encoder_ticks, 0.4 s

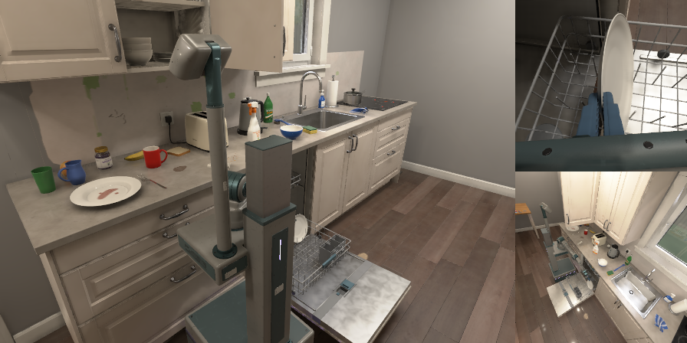R joints 66 116 1 28 29 -9 -26, 338 -664 359, 22 -67 -71, -95 -31 0, 5. Torso joints 426. Base. Camera -805 620 1508, 69 -60 -40, -66 -75 -1
2804,3366,2064,2362,2378,1946,1751,5,426,0,0,2048

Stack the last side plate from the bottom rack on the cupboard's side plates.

2815,3306,2095,2463,2327,1902,1763,0,426,0,0,2048
